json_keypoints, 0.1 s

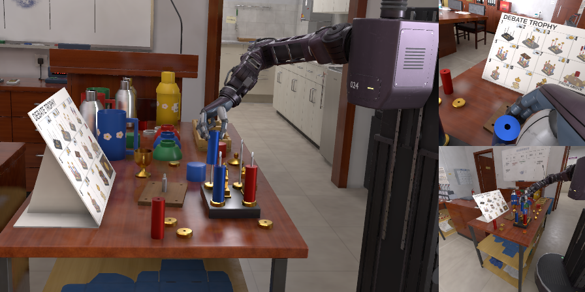R 447 -197 935, 14 49 -86, 96 -29 -1, 23, tips 14 20 104, 21 55 106, 5 56 105, -9 36 47, -18 35 43. Base. Camera 1051 1065 1245, -43 -87 -23, -90 43 5
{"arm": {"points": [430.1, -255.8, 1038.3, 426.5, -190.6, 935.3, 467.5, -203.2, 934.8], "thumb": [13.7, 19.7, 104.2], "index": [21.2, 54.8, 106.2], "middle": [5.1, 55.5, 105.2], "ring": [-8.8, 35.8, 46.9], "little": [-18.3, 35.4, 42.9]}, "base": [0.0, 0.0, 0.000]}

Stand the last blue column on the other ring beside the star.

{"arm": {"points": [429.3, -255.6, 1007.8, 432.7, -192.6, 904.7, 459.5, -200.8, 904.4], "thumb": [14.2, 29.9, 102.2], "index": [19.0, 46.7, 103.7], "middle": [5.1, 49.5, 103.2], "ring": [-8.9, 35.9, 46.5], "little": [-17.8, 34.9, 43.0]}, "base": [0.0, -0.1, 0.000]}
